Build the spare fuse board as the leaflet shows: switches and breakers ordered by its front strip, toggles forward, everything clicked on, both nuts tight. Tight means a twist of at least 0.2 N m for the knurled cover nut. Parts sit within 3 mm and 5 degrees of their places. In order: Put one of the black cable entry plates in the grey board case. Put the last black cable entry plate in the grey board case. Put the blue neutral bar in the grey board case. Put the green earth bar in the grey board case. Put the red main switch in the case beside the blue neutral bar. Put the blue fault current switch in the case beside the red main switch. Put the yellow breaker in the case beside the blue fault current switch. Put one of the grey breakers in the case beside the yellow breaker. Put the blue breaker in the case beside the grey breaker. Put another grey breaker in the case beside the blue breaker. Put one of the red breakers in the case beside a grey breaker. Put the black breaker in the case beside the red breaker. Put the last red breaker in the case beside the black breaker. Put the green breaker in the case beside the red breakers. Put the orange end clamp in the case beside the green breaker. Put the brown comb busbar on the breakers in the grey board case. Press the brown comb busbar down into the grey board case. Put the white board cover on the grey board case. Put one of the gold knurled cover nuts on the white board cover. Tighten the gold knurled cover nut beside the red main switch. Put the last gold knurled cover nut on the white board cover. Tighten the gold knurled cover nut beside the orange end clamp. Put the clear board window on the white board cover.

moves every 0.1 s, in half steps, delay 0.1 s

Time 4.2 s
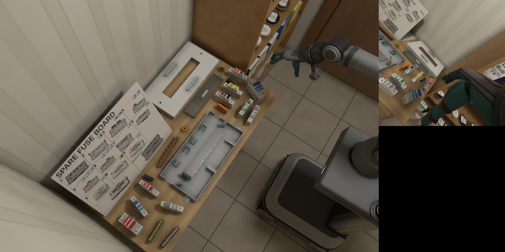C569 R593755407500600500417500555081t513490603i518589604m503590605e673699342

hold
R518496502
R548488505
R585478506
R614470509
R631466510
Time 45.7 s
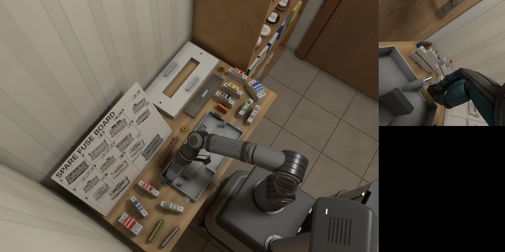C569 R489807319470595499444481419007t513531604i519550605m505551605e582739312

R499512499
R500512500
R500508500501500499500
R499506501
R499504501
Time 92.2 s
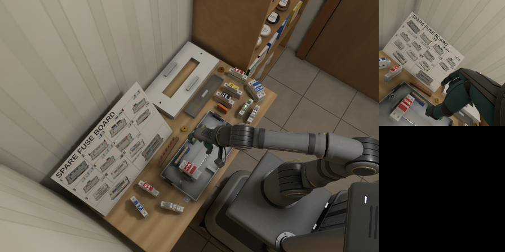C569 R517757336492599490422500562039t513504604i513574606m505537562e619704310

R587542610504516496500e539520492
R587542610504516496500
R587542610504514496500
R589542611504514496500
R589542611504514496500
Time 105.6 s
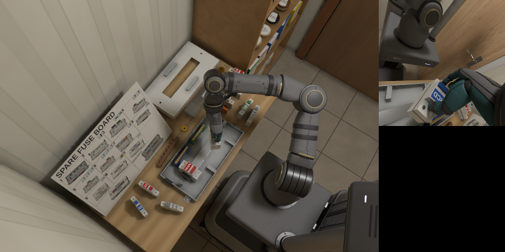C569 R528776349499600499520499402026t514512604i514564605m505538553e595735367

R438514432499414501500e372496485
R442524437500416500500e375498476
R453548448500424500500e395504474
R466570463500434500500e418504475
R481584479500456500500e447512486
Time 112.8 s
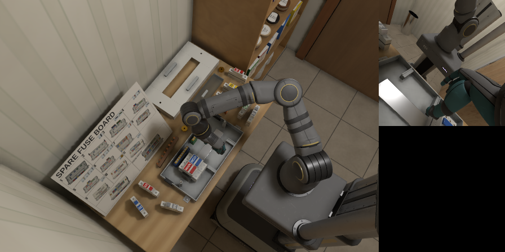C569 R531794344499600498581500442038t513504605i513574606m505536562e584735373

R508498523500526500500
R515496543500552500500
R521494562500574500500
R525494569500584500500
R524494570500586500500
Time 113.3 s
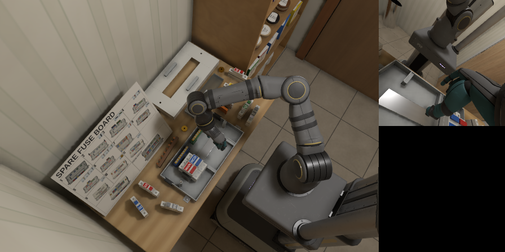C569 R533793351498600498563500423038t513504605i513574606m505536562e590734374

R525494572500588500500
R525494572500588500500
R525494572500588500500e582478492
R522492572499586499500e577476486
R522492572499586499500
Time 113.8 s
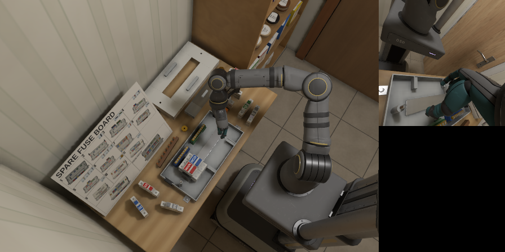C569 R538792365498600500509500400038t513504605i513574606m505536562e607731376

R522494572499586499500
R525494572500588500500
R525494572501588499500
R525494572501588499500
R522494572500586500500
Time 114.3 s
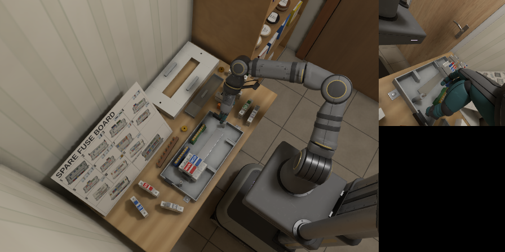C569 R543791378499600500451500413038t513504605i513574606m505536562e621726372

R522494572500586500500
R522494572500586500500
R525494572500588500500e527462453
R525494572500588500500e518460451
R525496572500588500500e509460451
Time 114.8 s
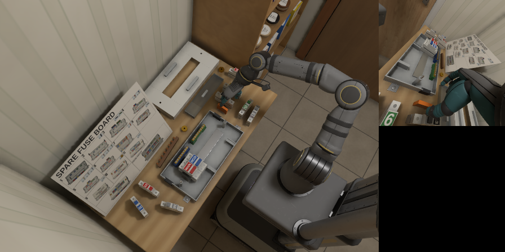C569 R548790394500600501408500460038t513504605i513574606m505536562e630719362

R522498572500588500500e499462455
R522500572500588500500e489462456
R522504572500586500500e479462459
R524510570500586500500e466462463
R520524563500586500500
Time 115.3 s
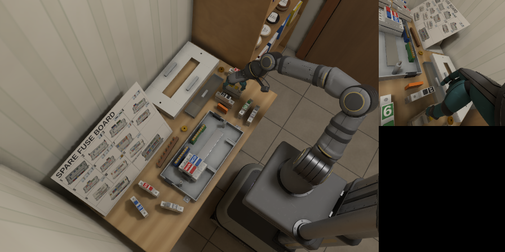C569 R552790406500600500401500513038t513504605i513574606m505536562e629713355

R518534552500584500500
R511530536501562501500
hold
hold
hold
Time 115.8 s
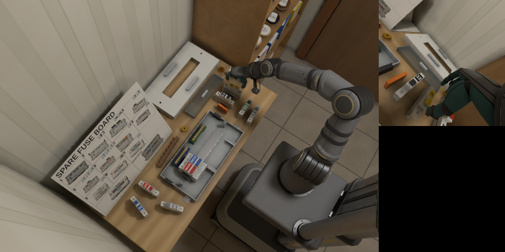C569 R555795415500600500416500554038t513504605i513574606m505536562e621708351

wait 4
R497500500
hold
hold
hold
R499522499
R499544499500498500500
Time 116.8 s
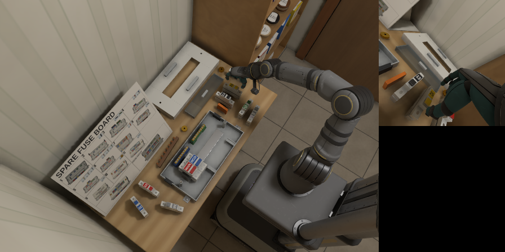C569 R555795415500600500416500555038t513504605i513574606m505536562e621708351

R497560500
R499560501
R500542500
R500524500
hold
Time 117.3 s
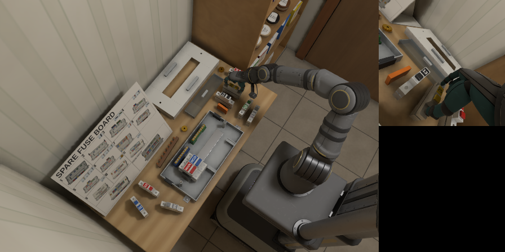C569 R555804415500600500416500554038t513504605i513574606m505536562e621711356

hold
hold
hold
Rt500504500i500496500
hold
Ri500496500
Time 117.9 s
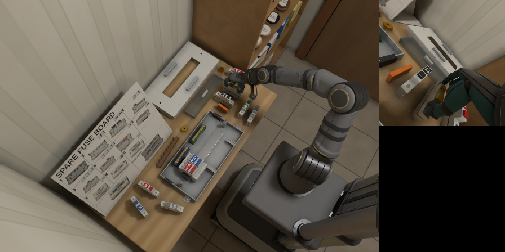C569 R555805414500600500416500554036t513506605i513572606m505536562e621711357

Rt500503500i500496500
Rt500503500i500495500
Rt500503500
Rt500504500i500495500
Rt500504500i500495500
Rt500501500i500499500
Rt500507499i500493499m500500499
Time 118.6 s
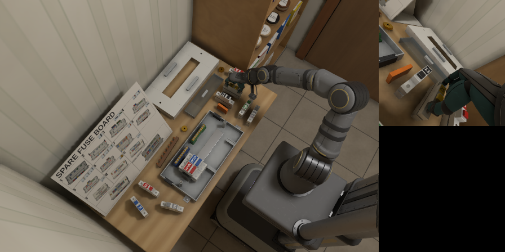C569 R555805414500600500416500554026t513511604i513565605m505536561e621711357

Rt500513498i501487497m500500497
Rt501517497i502483496
R500482500m500500497
R500450500t501518497i502483497m500500497
R500412500
R500382500m500500497
R493372487e485456422
